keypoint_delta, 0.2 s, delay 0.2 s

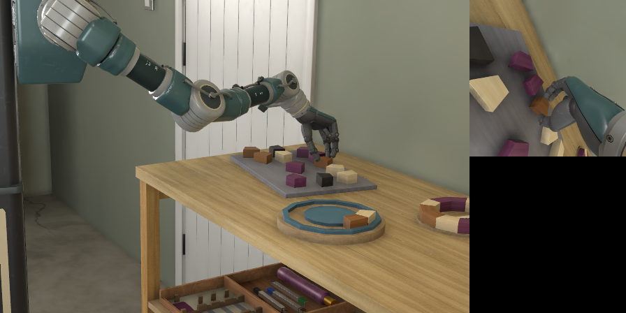R 247 520 2017, 27 91 -30, 73 1 68, 37, tips 15 21 124, 24 73 125, 7 74 125, -10 40 66, -21 39 59. Base. Camera 565, 0 25 97, 100 -2 0

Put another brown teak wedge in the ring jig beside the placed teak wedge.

R500510500496500498503499504t500499500i500500500m500499500r500500500l500500500 B500500500
